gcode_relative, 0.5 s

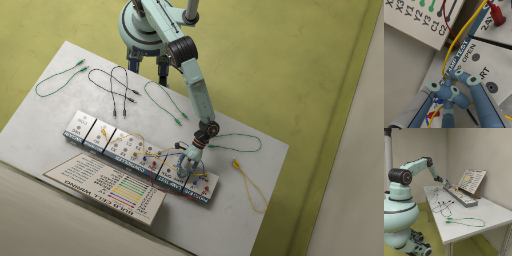R 701 248 95, 80 -37 -48, -44 20 -88, 17, tips 0 28 100, 8 5 147, -10 7 148. Base. Camera 946 158 1531, -31 8 -95, -9 99 11

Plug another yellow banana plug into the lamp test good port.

G91 G1 X-0.1 Y0.2 Z0.3 A0.0 B0.0 C0.0 S27.0
M100 (thumb) 0.0 1.1 1.9
M100 (index) 15.3 9.0 5.3
M100 (middle) -16.4 4.2 4.0
